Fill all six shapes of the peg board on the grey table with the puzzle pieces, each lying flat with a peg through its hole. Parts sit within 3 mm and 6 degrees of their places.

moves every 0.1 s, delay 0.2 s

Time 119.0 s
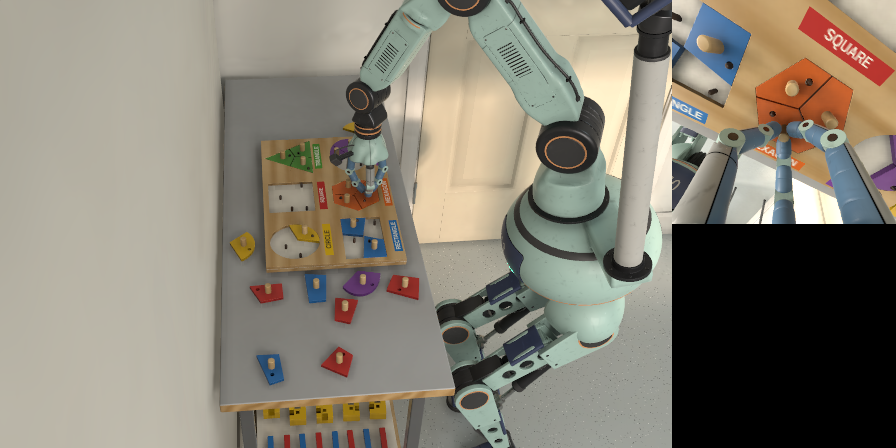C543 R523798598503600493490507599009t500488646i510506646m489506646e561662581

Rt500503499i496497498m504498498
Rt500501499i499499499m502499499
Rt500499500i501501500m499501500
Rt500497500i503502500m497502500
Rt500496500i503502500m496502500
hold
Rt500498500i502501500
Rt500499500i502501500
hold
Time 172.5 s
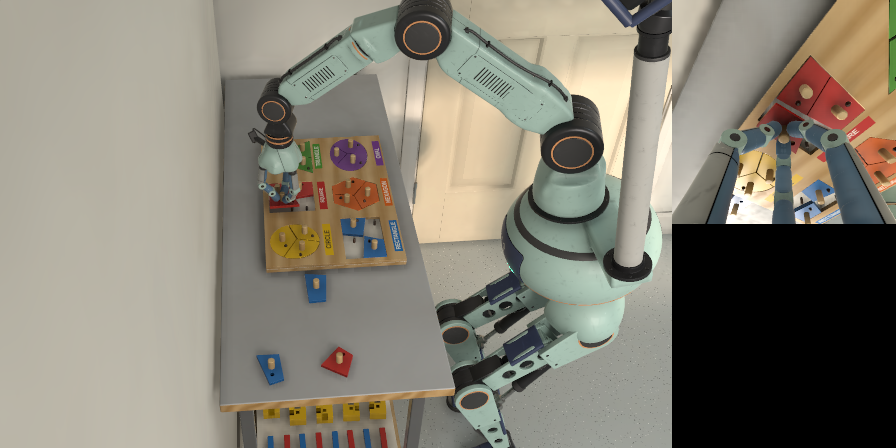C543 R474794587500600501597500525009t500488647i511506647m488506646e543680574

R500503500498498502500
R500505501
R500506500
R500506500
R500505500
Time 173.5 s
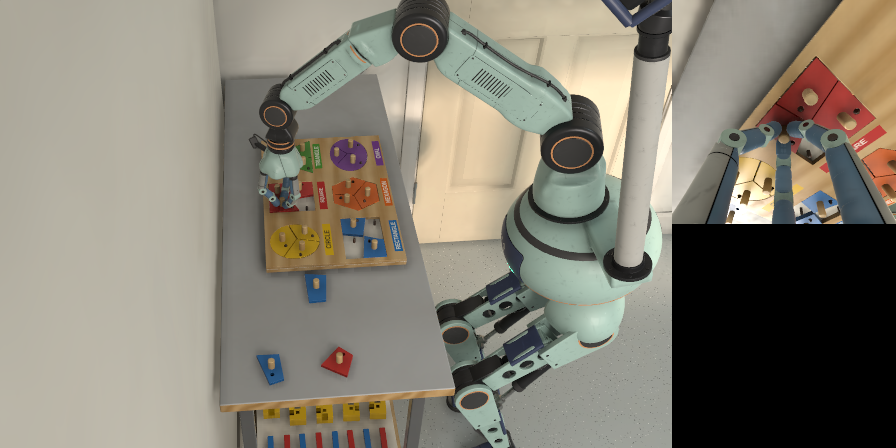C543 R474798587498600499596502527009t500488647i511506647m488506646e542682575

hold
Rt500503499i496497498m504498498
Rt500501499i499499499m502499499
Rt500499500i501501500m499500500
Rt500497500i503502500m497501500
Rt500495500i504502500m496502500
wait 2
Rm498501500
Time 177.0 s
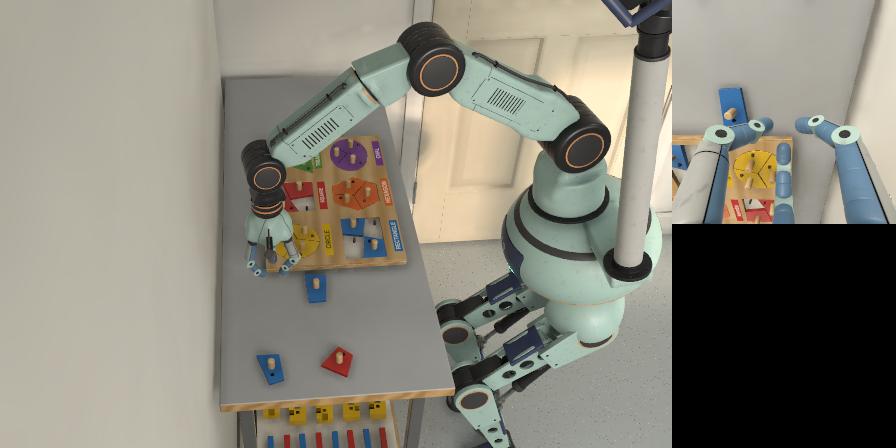C543 R473789521502600499403503526029t500477647i520512647m480511646e543683543

R501501462499457501500
R500500463499457501500
R501500462500457500500
R501500462500457500500
R500501463499458501500
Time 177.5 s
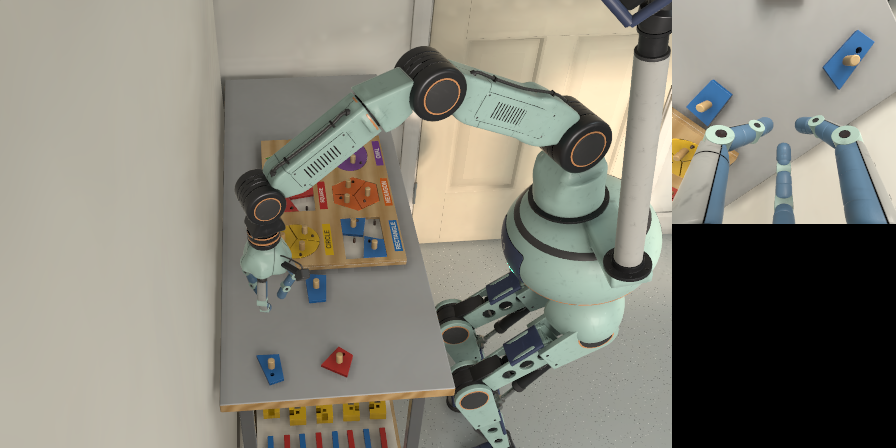C543 R472788500502600500415502448029t500477647i520512647m480511646e542691533

R500500463499458501500
R500500463499458501500
R501500468500463501500
R501500473500469501500
R500500481499478500500
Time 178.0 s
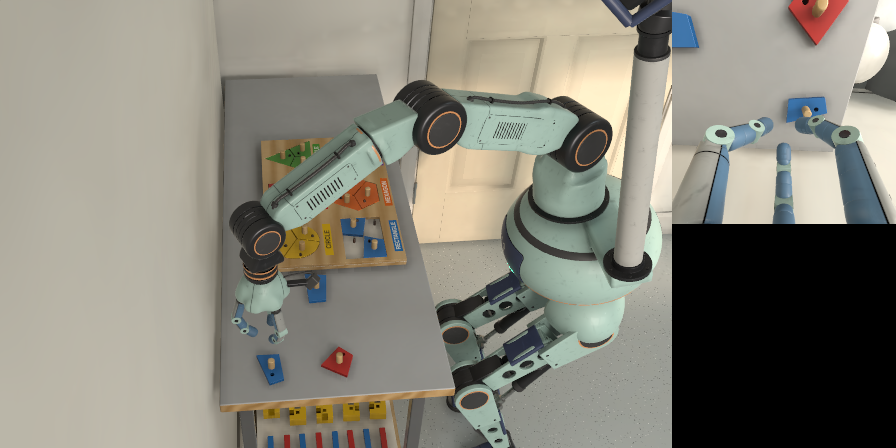C543 R472789480501600500478501403029t500477647i520512647m480511646e542701523

R500501489499487500500
R500500495
R500500498500499500500
hold
R500500500500500500500
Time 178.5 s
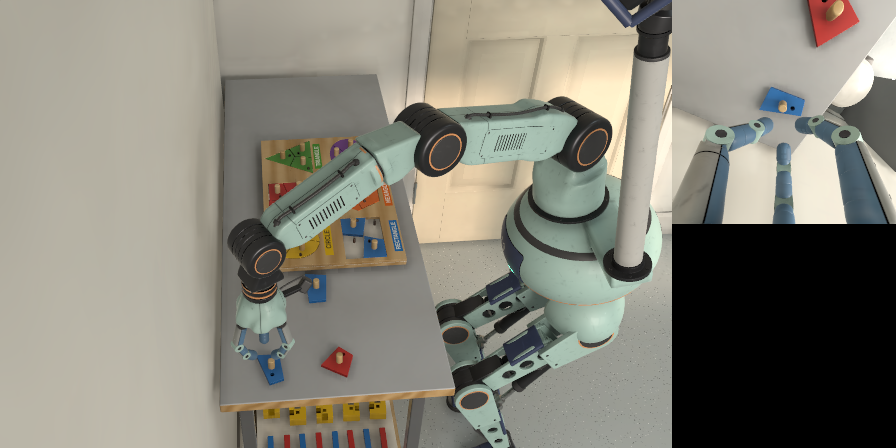C543 R472789473500600500507500400029t500477647i520512647m480511646e542705519

R500501501
R502507503
R505514505
R506517506
R505518505t500504500i496498500m503498500
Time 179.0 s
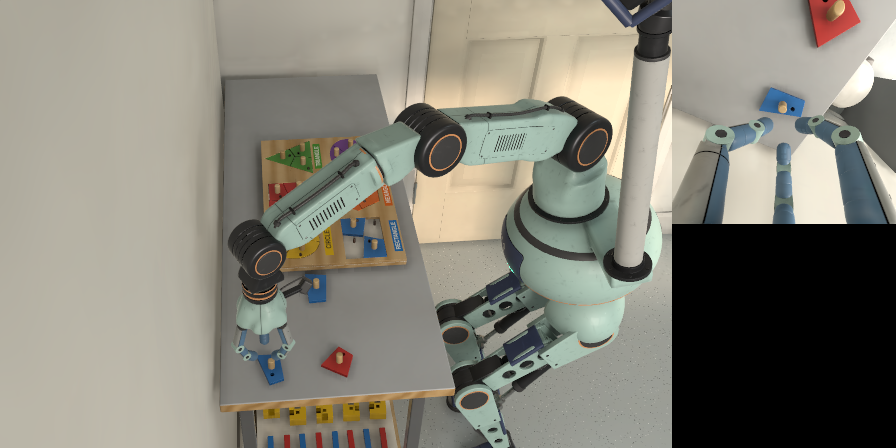C543 R473791473500600500507500400029t500477647i520512647m480511646e542704520

R503518503t500504499i496497499m504498499
R501516501t500503500i497498500m503499500
R500512500t500503499i497498499m503498499
R500507500t500504500i497498500m503499500
R500503500t500504500i497498500m503498500
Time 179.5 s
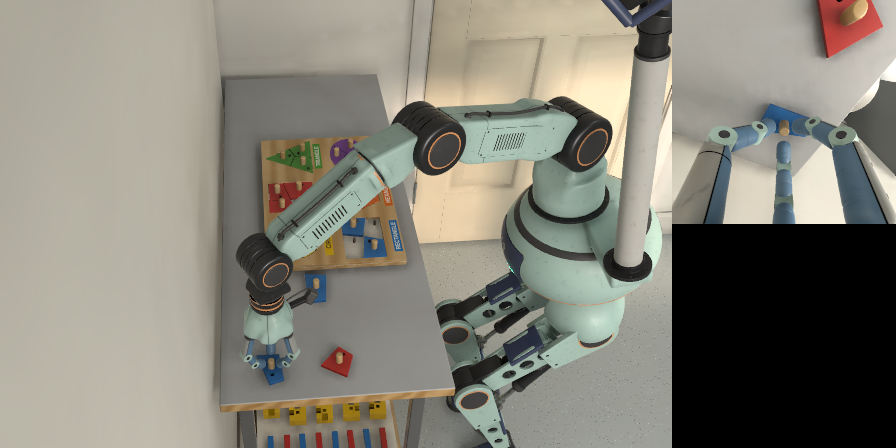C543 R474800475500600500507500400022t500481646i516509646m484509646e542706520

Rt500504501i497498501m503499501
Rt500504501i497498501m503498501
R500500500t500505500i496498500m504498500
Rt500506500i495497500m505497500
Rt500502499i498499499m502499499
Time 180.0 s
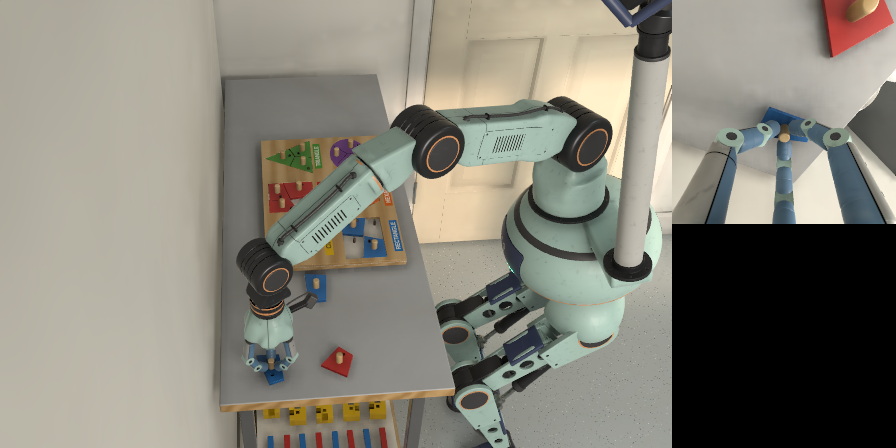C543 R474801475500600500507500400011t500488647i512507647m488507647e542706520

Rt500505497i494496496m506496496
R500500500t500506496i492495495m508495495
R500496500m507496496
R500490500
R500484500
R501480501
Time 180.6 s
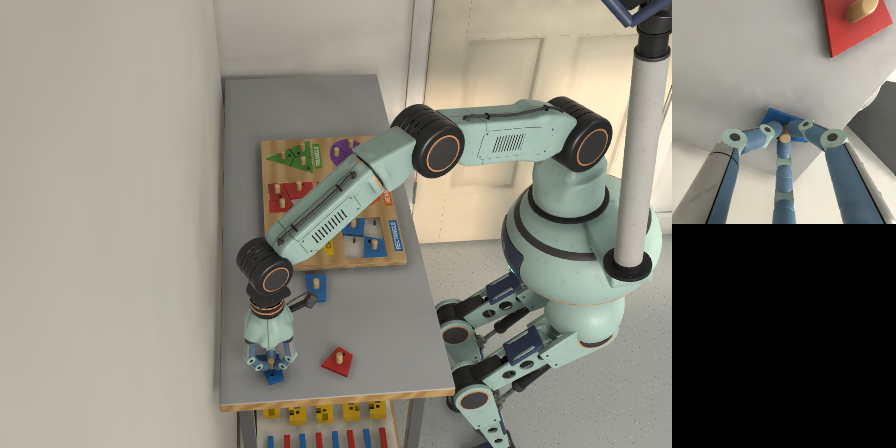C543 R474800475500600500507500400008t500489647i511506647m489507647e542705520

R502479504500504500500
R504480508500509500500
R509485517500518500500
R513490526500527500500
R516495533500534499500
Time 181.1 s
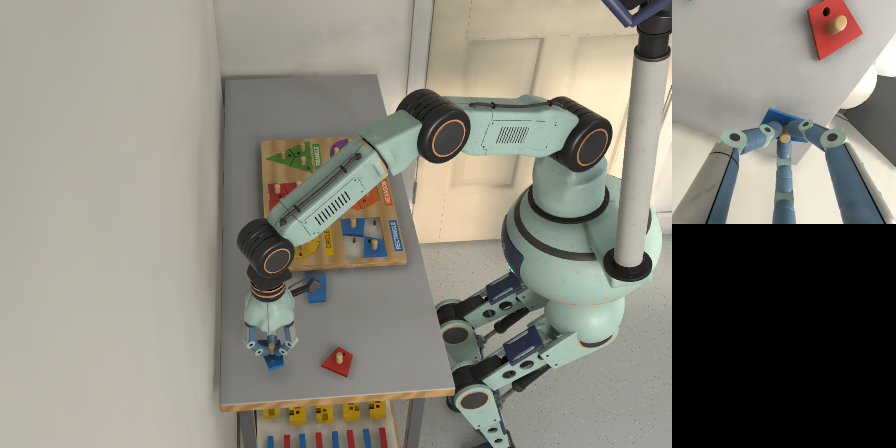C543 R476790478500600500496500400008t500489647i511506647m489507647e545694524

R518498538500539499500
R520500539500541500500
R521500540500542500500
R521500539500541500500
R520500540500542499500
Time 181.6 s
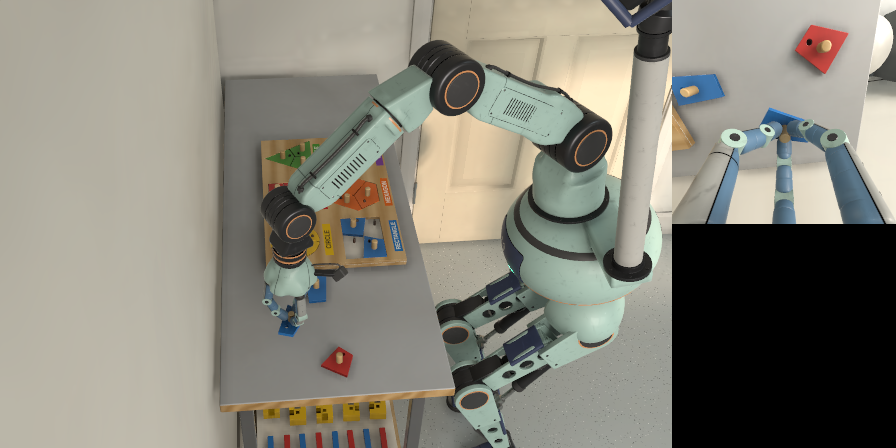C543 R486788497499600500433499426008t500489647i511506647m489507647e551677535

R520499540500542499500
R520499540500542499500
R520500540501542500500
R520500539501541500500
R520500539500541499500
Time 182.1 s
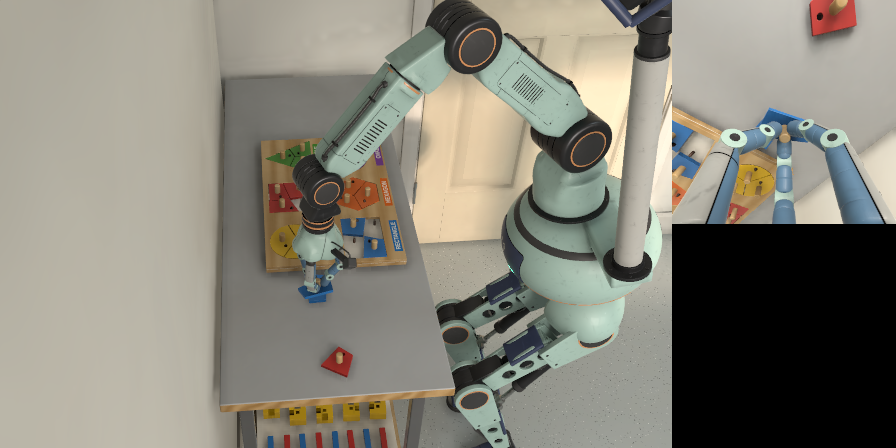C543 R499788521499600500400499504008t500489647i511506647m489507647e558666546

R521500540500542499500
R520500540500542500500
R520500540500542500500
R520499540501542499500
R520499539501541499500
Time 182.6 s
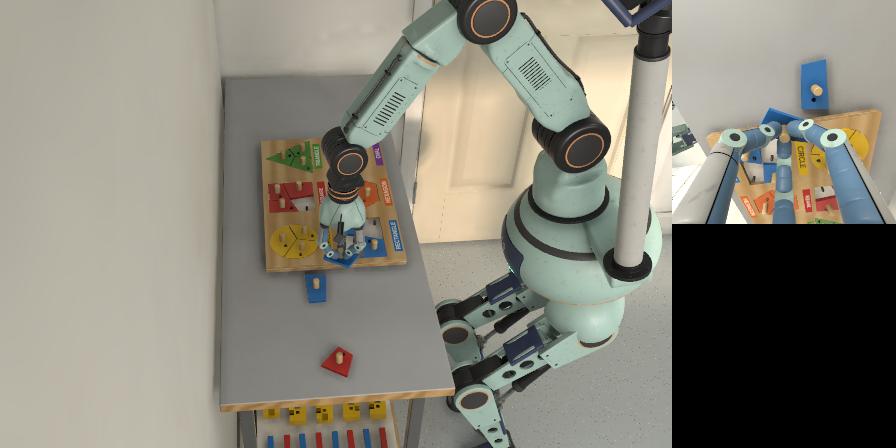C543 R509788540499600499427500569008t500489647i511506647m489507647e565658555

R520500539500541500500
R520500539500541500500
R519502536501537499500
R515504529501530499500
R510509520501522500500
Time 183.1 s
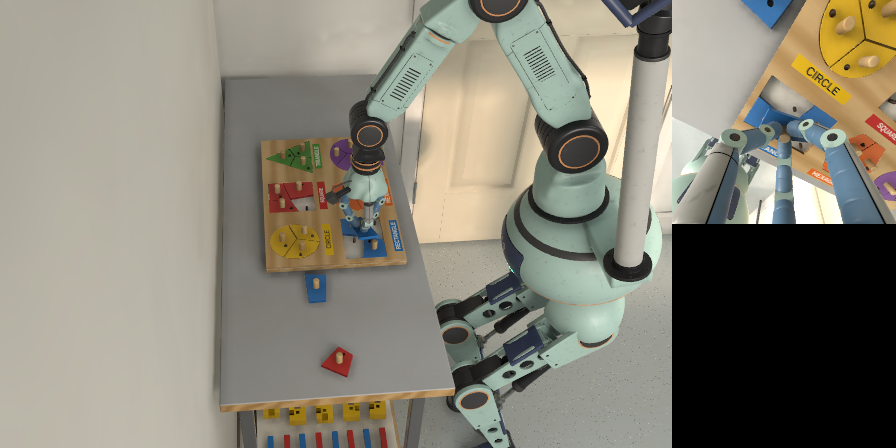C543 R521788561500600499497501600008t500489647i511506647m489507647e571653563

R506512512501513500500
R503512505500505500500
R500509501
R500504500
R500501500501500500500
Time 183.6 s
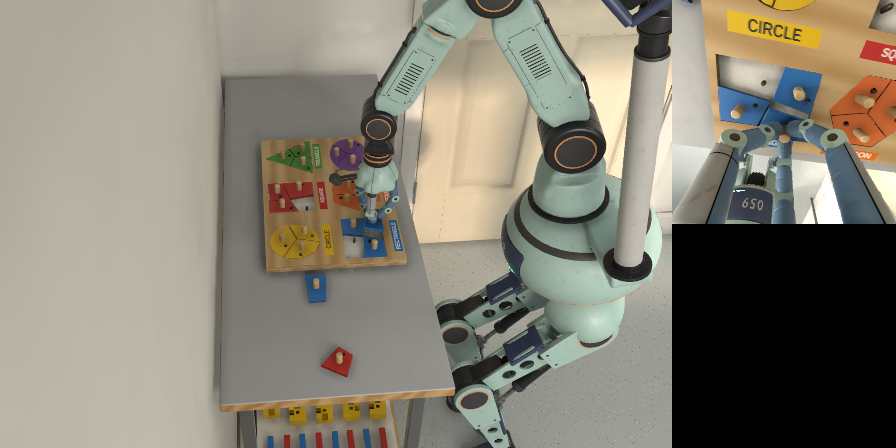C543 R525793569500600500526500597008t500489647i511506647m489507647e568655565

hold
hold
R500502500
R500503500
R500505500
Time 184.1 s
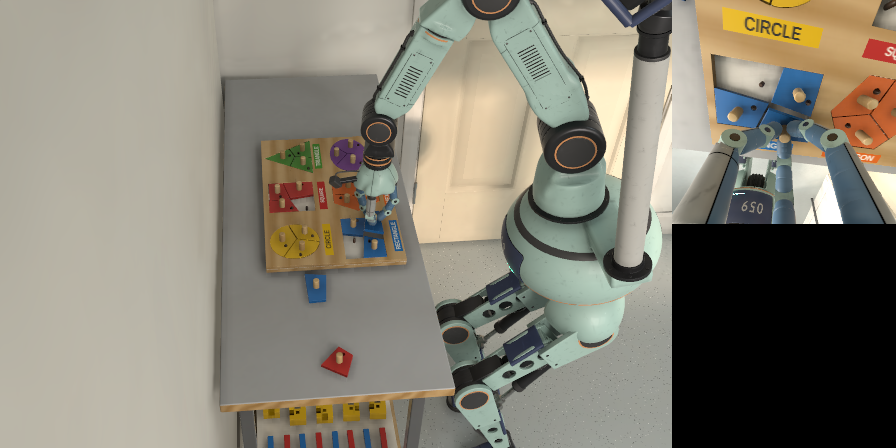C543 R525794569500600500526500597008t500489647i511506647m489507647e568655565

R500506500i492497496m506495497
R500505500
R500504500
R500504500500501500500
R500504500i493496496m508496496
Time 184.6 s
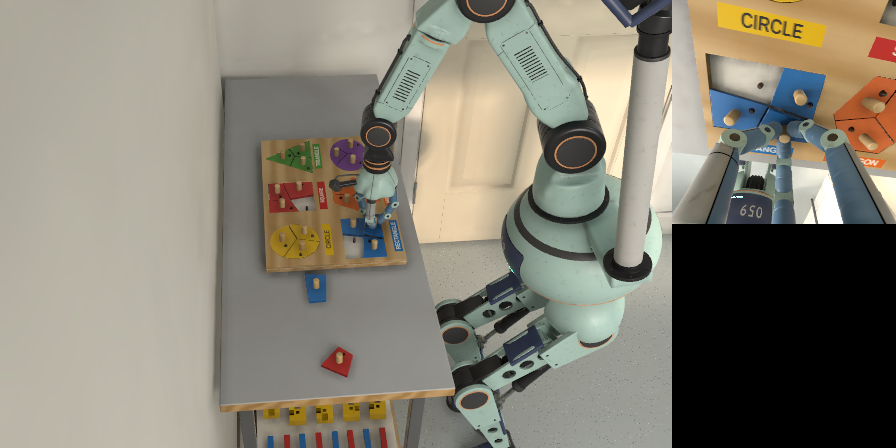C543 R525796569500600500526500597008t500489647i510507647m488506647e566657565

R500504500500500500500
R500504500
hold
hold
hold
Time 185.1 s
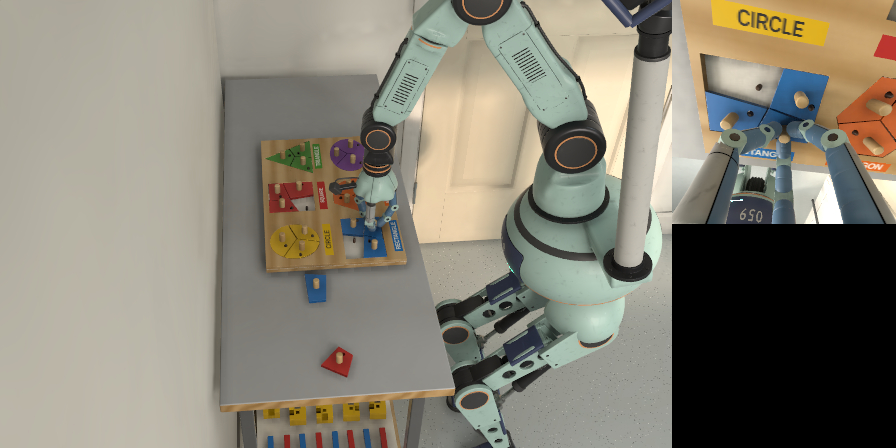C543 R525798569500600500526500597008t500489647i511506646m489506647e564658565

Rt500504498i495497497m505497497
Rt500501499i498499499m502499499
Rt500499500i501501500m499501500
Rt500497500i503502500m497502500
Rt500495500i504502500m496502500
hold
Rt500497500
hold
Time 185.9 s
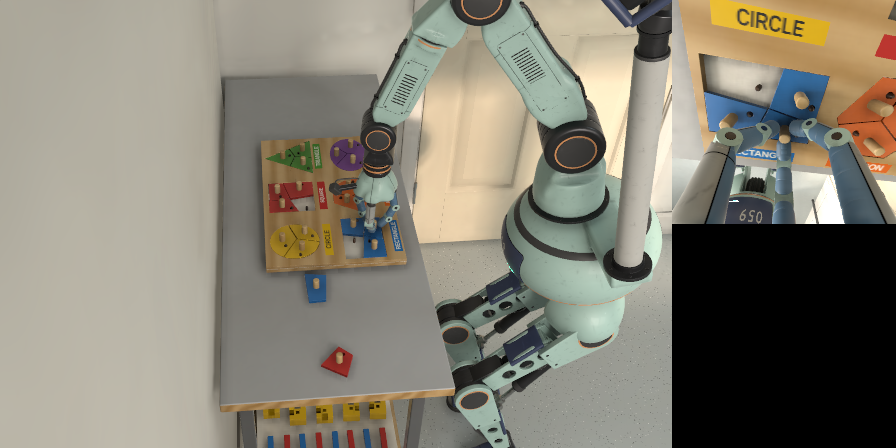C543 R525798569500600500526500596018t500484647i515509646m485508647e564658565

Rt500499500
R500495500
R500490500t500495500i504502500m496503500
R500484500
R500480499
R497482495500499500500i502501500
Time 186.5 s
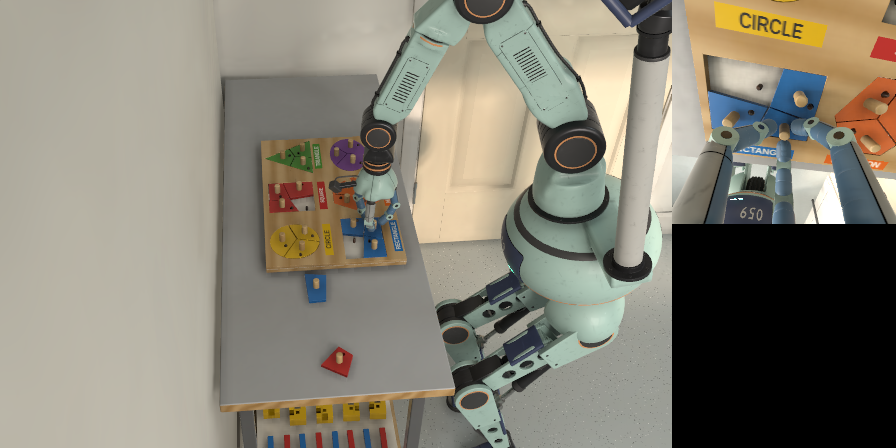C543 R525795569500600500526500597024t500480647i517510647m483510647e568656565

R493487489500497500500
R486493479500494499500
R480498470500491499500
R473500461500489500500
R470501455499487500500
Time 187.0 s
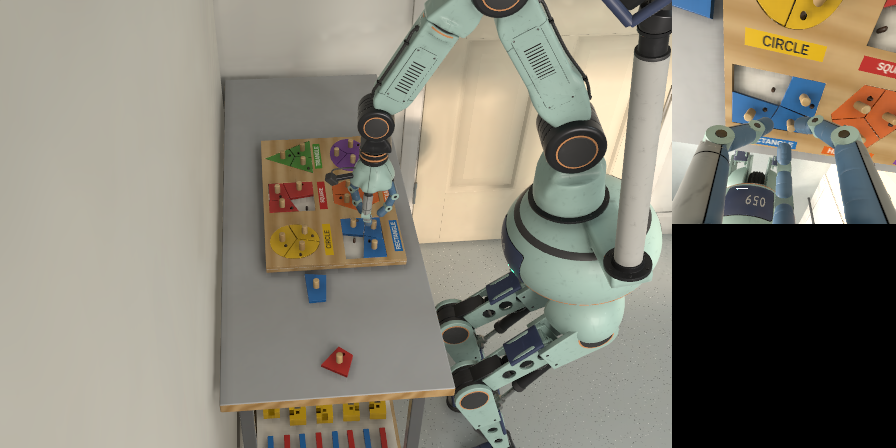C543 R521788562500600501520499598029t500478647i520511647m480512647e569655562

R469501452499486500500
R469500453499487500500
R472500458499488500500
R477500465499490501500
R484500476499493501500
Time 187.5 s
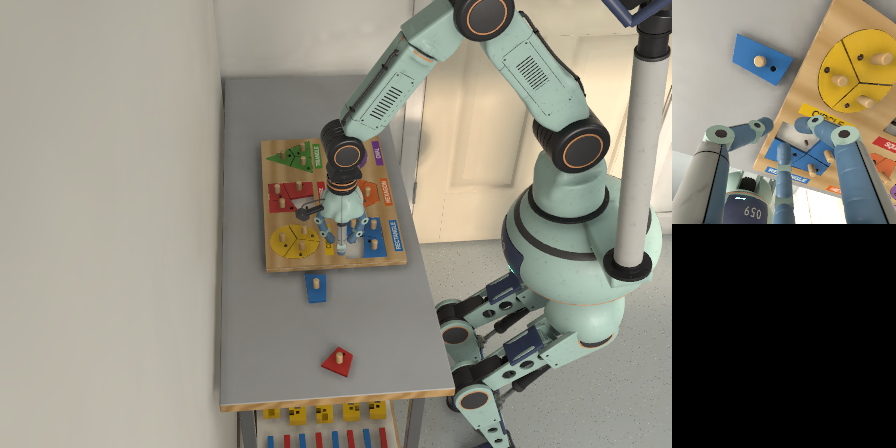C543 R504788538501600500496500600029t500477647i520511647m480512647e560663552

R490500485499496501500
R496500493
hold
R500500500500500500500
hold
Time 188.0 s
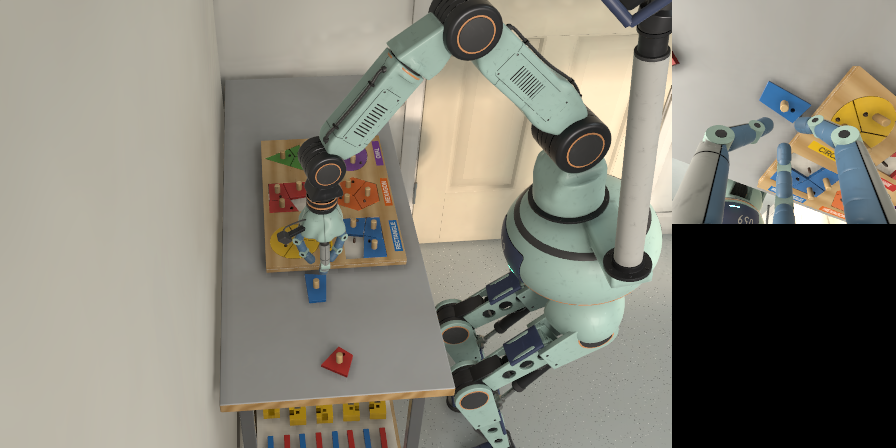C543 R497788529500600500486500599029t500477647i520511647m480512647e557666549

hold
R497507498
R494515496
R493519496
R495518497t500504500i497498500m503498500
R497517498t500503499i496498498m504497498
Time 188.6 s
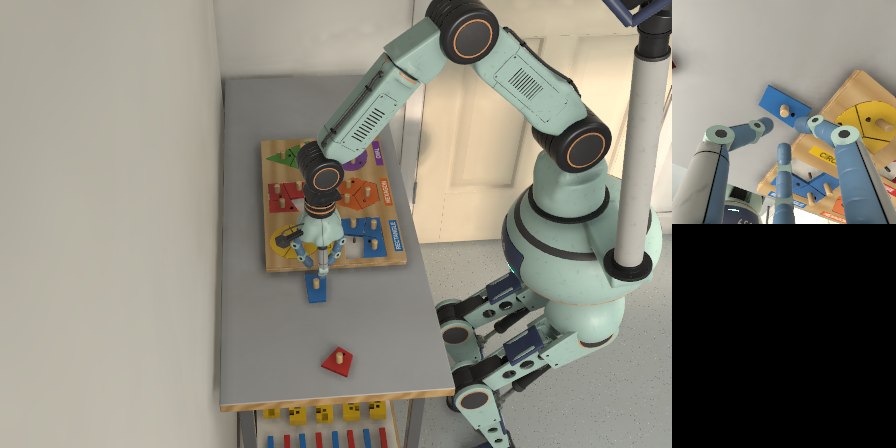C543 R496793528500600500486500599029t500477647i520511647m480512647e553669548

R499516499t500503500i497498500m503498500
R500512500t500502499i497498499m503498499
R500508500t500501501i500500501m500500501
Rt500503499i497499499m503498499
Rt500499500i500501500m500500501
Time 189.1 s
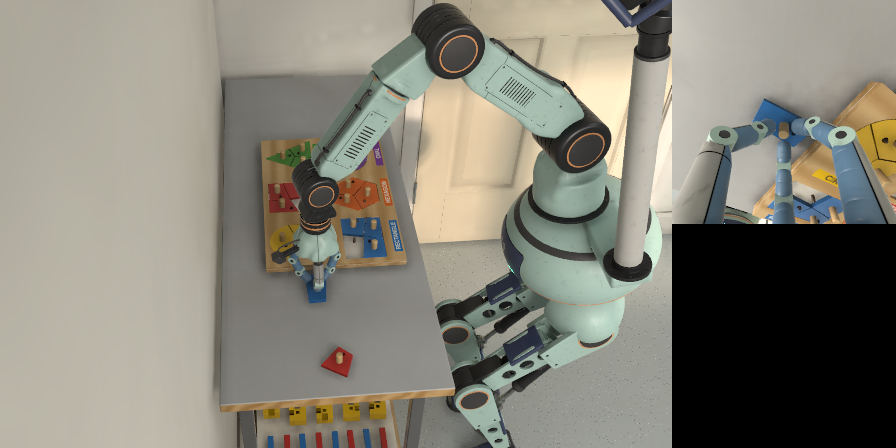C543 R495801527500600500486500599020t500482646i516509646m484509646e550674546

Rt500504500i497498500m504498500
Ri498498501
Ri497498501m504498500
Rt500504500i496498500m504498500
Rt500504500i495498500m504498500
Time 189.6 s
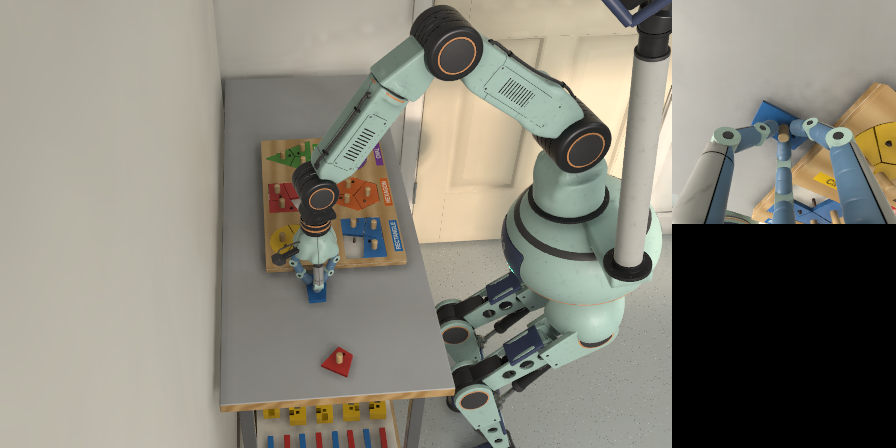C543 R494801527500600500486500599014t500485646i514508646m487507646e549674546

Rt500499500i495497500m500499500
Rt500502499i496498498m504497498
Rt500506497i493496495m508495495
Rt500505498i496498497m506497497
R500496500
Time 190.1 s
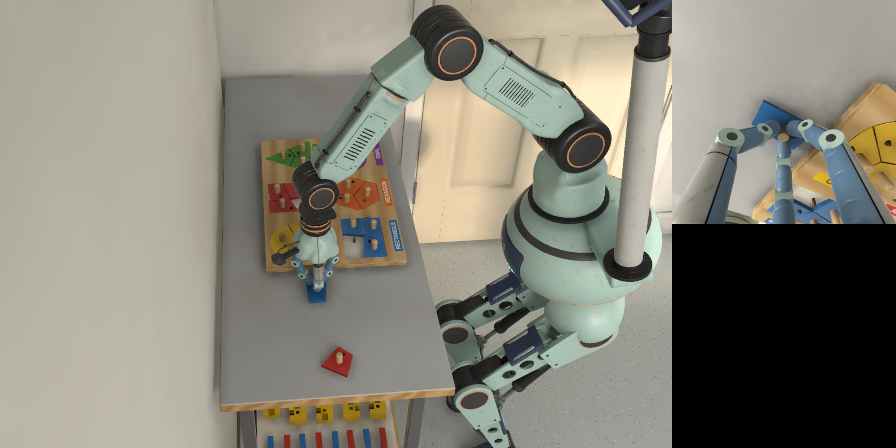C543 R494801527500600500486500599010t500486647i510506647m489506647e550674546

R500490500
R501484500
R501480501
R503479505
R506480510
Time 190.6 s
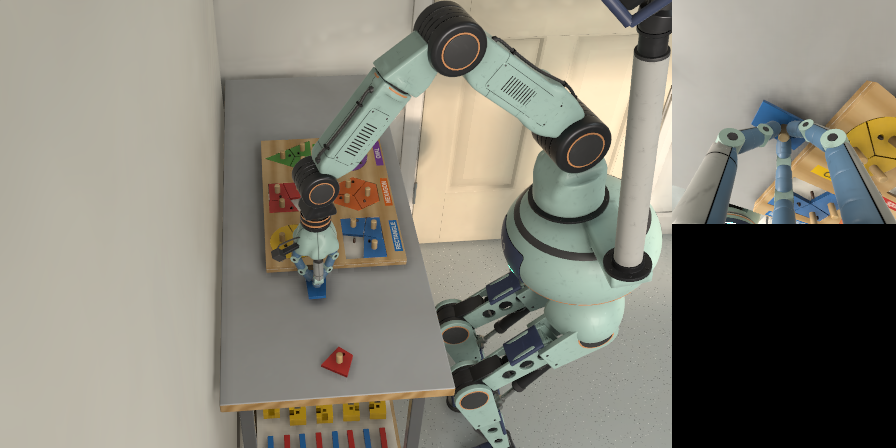C543 R495796527500600500486500599009t500487647i511506647m489506647e553670547

R513485519500501500500i495497497
R520491528500502500500m506497497
R525495536500502499500
R527499541500502499500t500505498
R526502540500502500500
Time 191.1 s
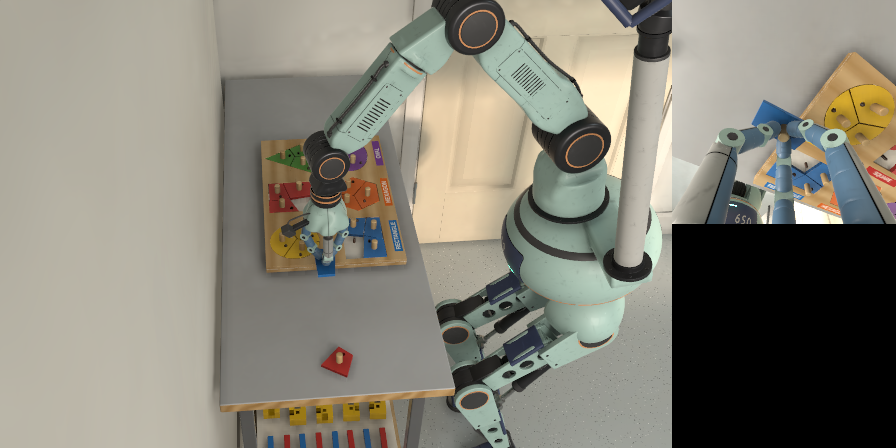C543 R503788539500600499488501599009t500487647i511506646m489506647e561661554

R522504533500502500500t500505497i494497497m507496496
R516508523
R509512513i494496497
R504512506t500505498
R500509501
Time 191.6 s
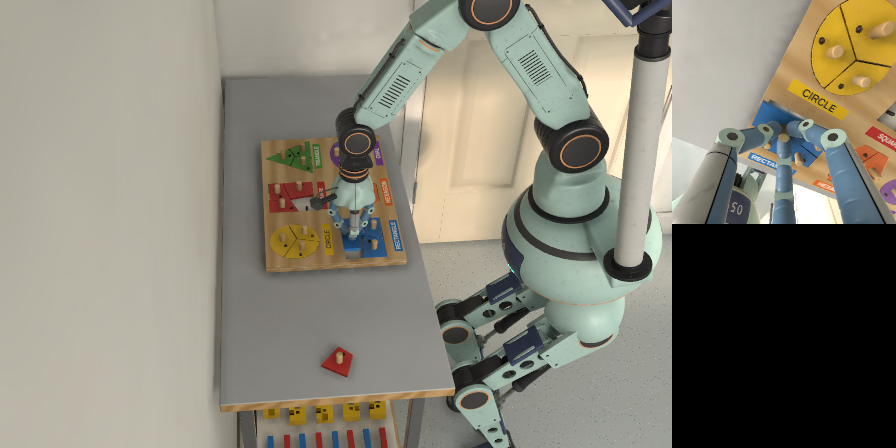C543 R514790554500600499491501600009t500487646i511506646m490506646e565658560

R500505500501500500500
hold
hold
R500501500500502500500
R500503500500504500500
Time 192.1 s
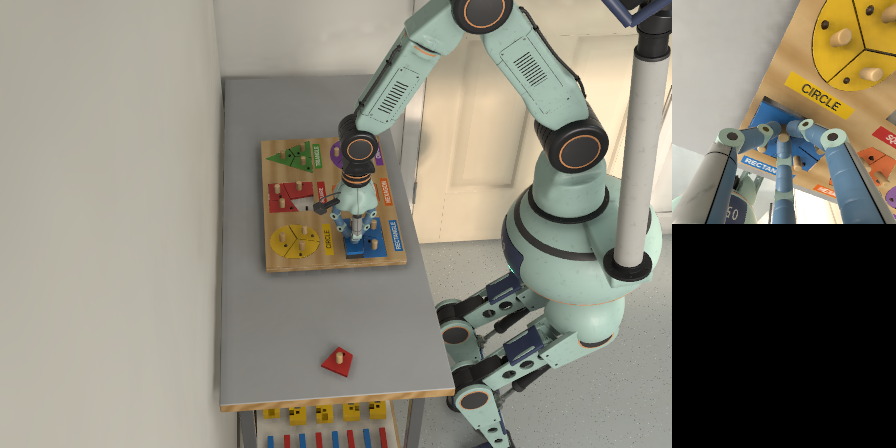C543 R514794555500600500491500600009t500487646i511506646m490506646e563659560

R500505500
R500505500
R500505500i493497497m506495497
R500504500
R500504500
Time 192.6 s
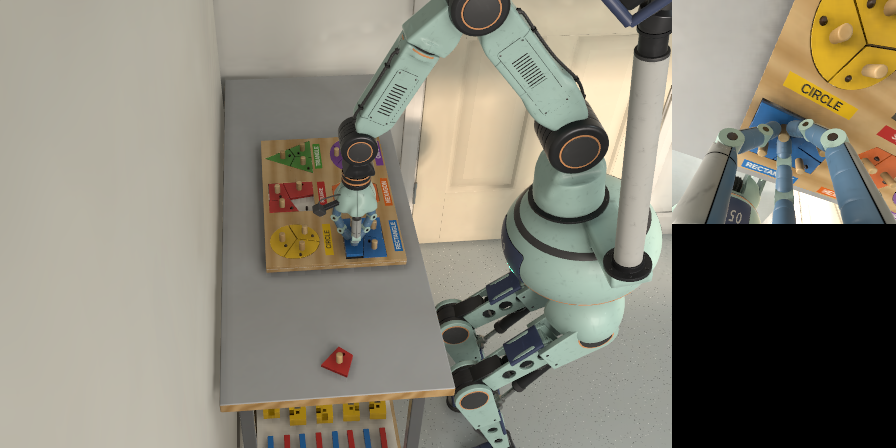C543 R514796555500600500495500600009t500487646i511506646m490506646e561660560

R500504500
R500504500
R500504500
hold
hold
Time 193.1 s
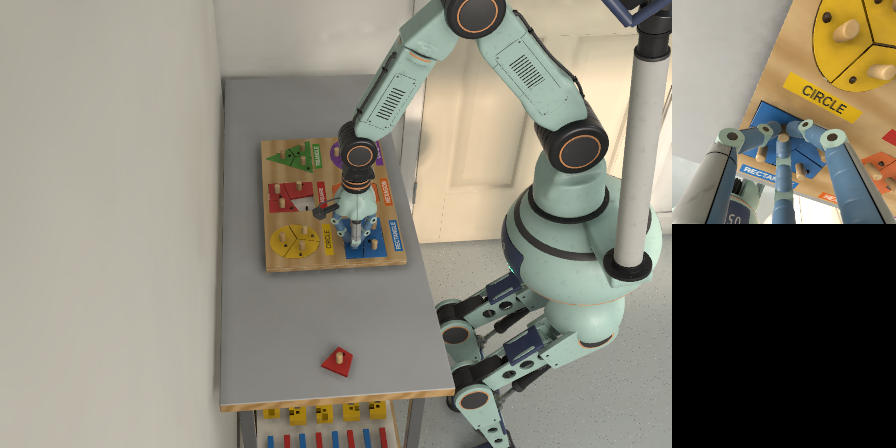C543 R514798555500600500495500600009t500487646i511506646m489506647e560661559

Rt500504498i496498497m505497497
Rt500501499i498499499m502499499
Rt500499500i501501500m499501500
Rt500497500i503502500m497502500
Rt500496500i504502500m496502500
hold
Ri502501500
Ri501501500m499501500
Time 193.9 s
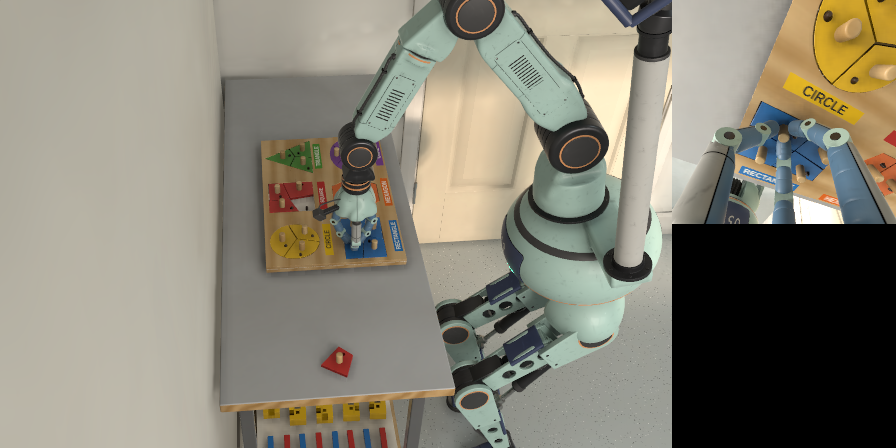C543 R514798555500600500495500600016t500483646i514508646m486508647e560661559

hold
R500495499
R500490500t500495500i505503500m495503500
R500484500
R501480500
R500482497500496500500
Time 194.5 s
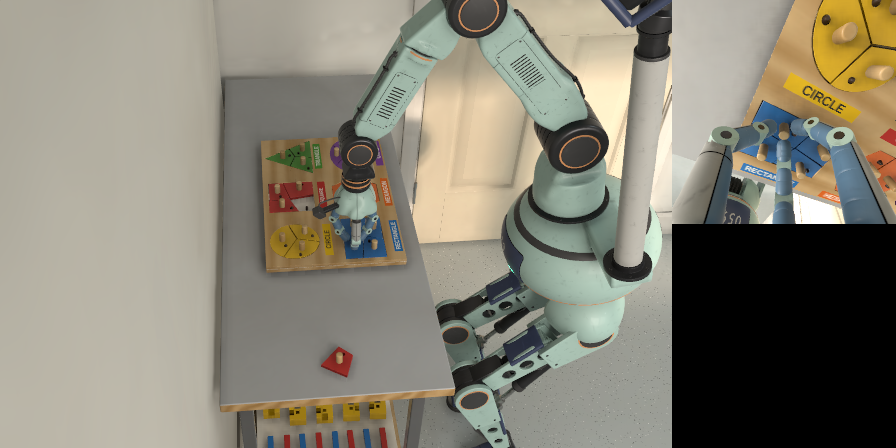C543 R514795555500600500495500600024t500480646i517510646m483510647e563659560

R500487493501490500500
R498493487501481500500
R498498481500472499500
R498500475500464499500
R498500472500459500500
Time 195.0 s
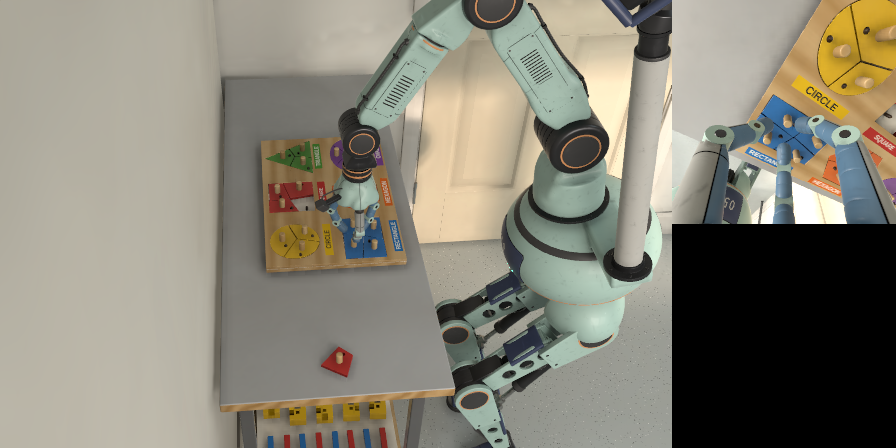C543 R514788551500600501473499596030t500478646i520512646m480512647e566657558

R497501470500456500500
R497501470499455500500
R497500470499456500500
R497500470500456500500
R498500470500455500500
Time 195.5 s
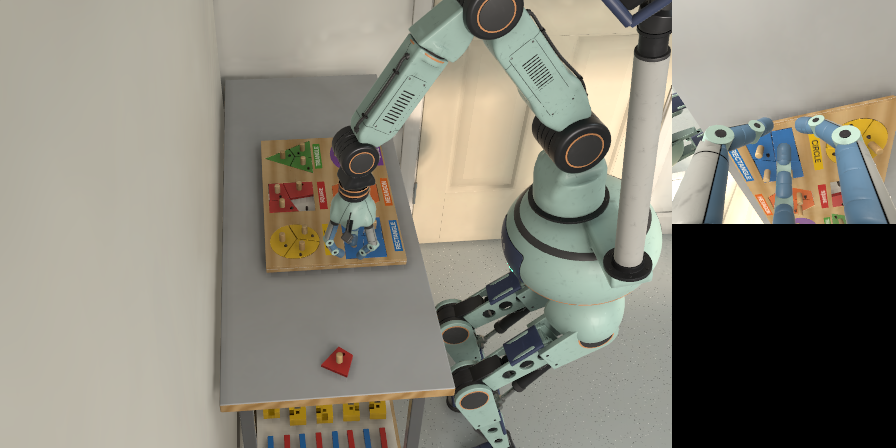C543 R512788535500600500412500548030t500478646i520512646m480512647e565659552

R498500470500456500500
R498500470500456500500
R497500470500455499500
R497500470499456499500
R497501470499455500500
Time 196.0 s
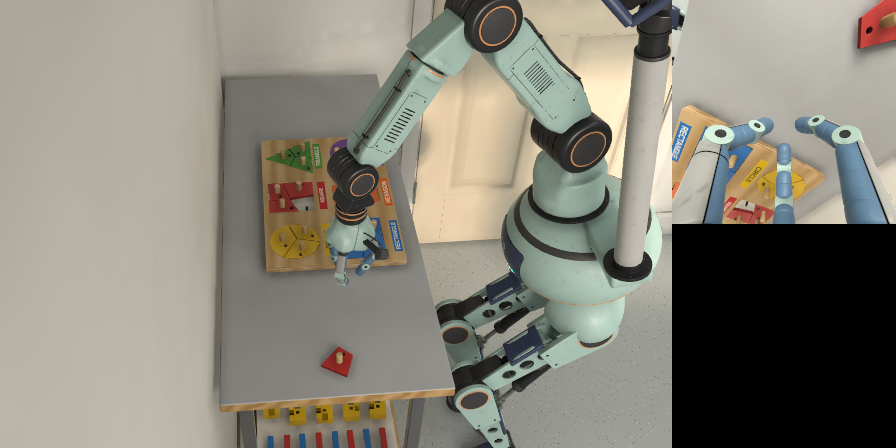C543 R510788519500600501406500467030t500478646i520512646m480512647e563662544

R498500470500455500500
R498500470500455500500
R497500470500456500500
R497500470499456500500
R498500470499455500500
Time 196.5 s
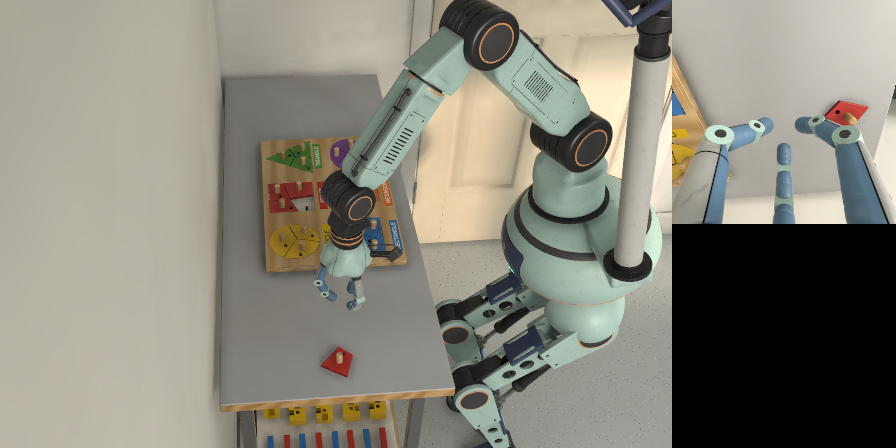C543 R509788502500600500463500407030t500478646i520512646m480512647e561666537

R497500470500455500500
R497500470500456500500
R498501470499456500500
R498500474499461500500
R498500479500468501500
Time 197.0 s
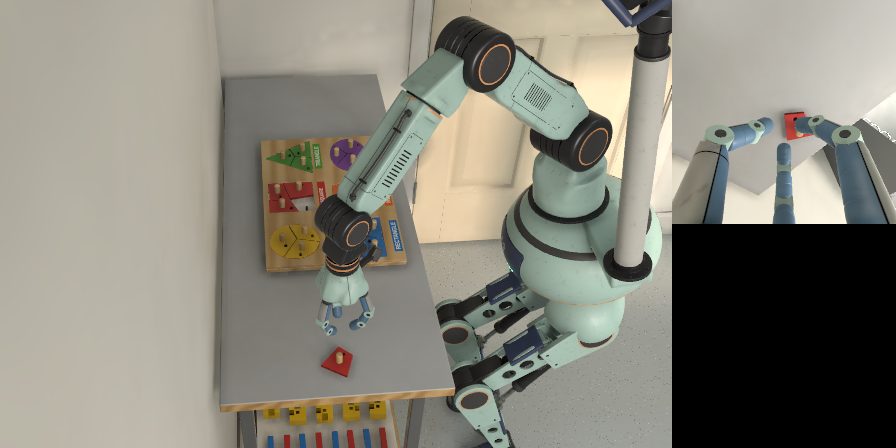C543 R507789486501600500545500411030t500478646i520512646m480512647e559672528

R499500485500477501500
R500500491500486500500
R499500496500494500500
hold
hold
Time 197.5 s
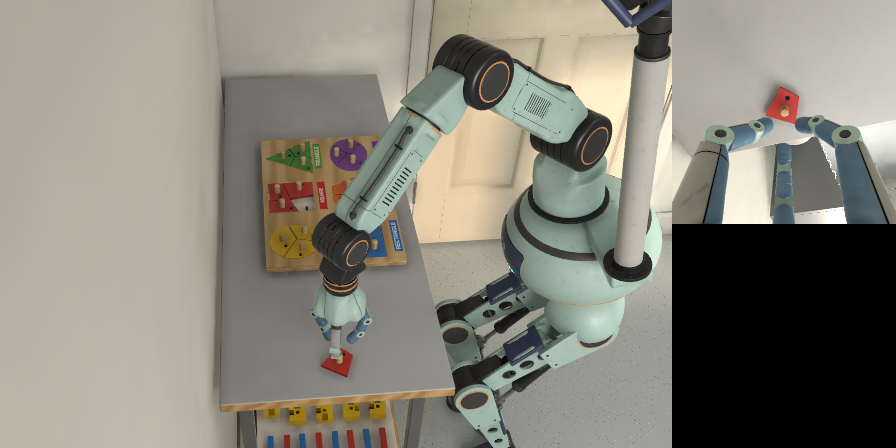C543 R506788477500600500580500440030t500478646i520512646m480512647e558675524

hold
R501507503
R501514505
R501518506
R501517505499500500500t500504500i496498500m504498500
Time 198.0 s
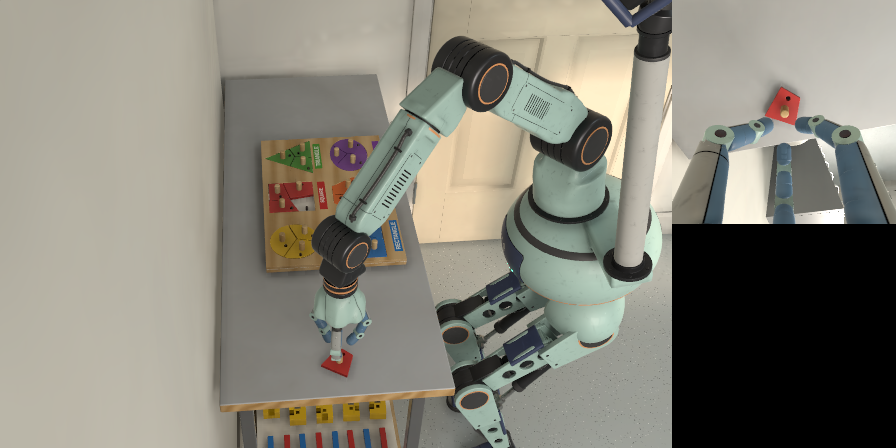C543 R506792478500600500580500440030t500478646i520512646m480512647e557676524

R501517502t500503499i496498498m505497498
R501516501t500503500i497498500m503498500
R500512500t500502500i497498499m503498499
R500507500t500503501i498499501m502499501
Rt500504501i497498501m503498501
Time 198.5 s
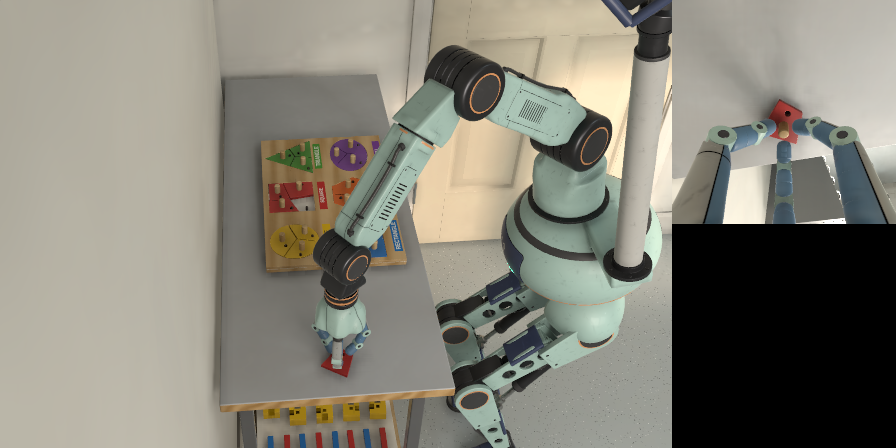C543 R506800479500600499580499440021t500481646i516509646m484509646e555680523

R500501500t500504501m503498501
Rt500505500i496498500m505497500
Rt500506500i495497500m505497500
Rt500506500i495497500m506497500
Rt500502499i498499499m503498499
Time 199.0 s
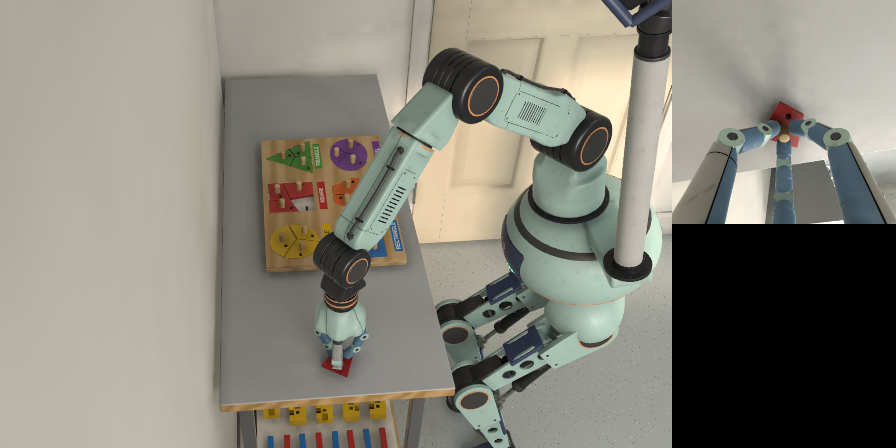C543 R506801479500600499580499440011t500488647i512507647m489507647e554680523

Rt500505496i494496495m507496495
R500500500t500506496i492496495m508495494
R500496500
R500491500m507496496
R500484500
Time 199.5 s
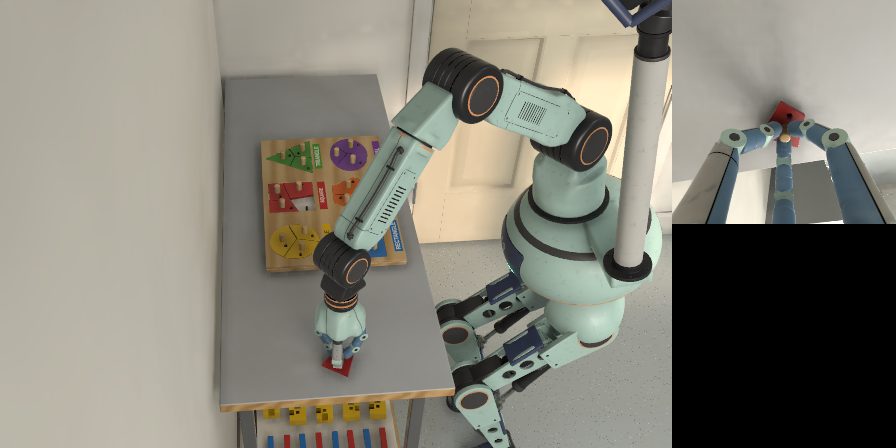C543 R506800479500600499580499440008t500489647i512507646m490506647e555680523

R500479501i493496496
R499479506500504500500
R497480514500509500500
R495485528500517500500
R492491541500525499500
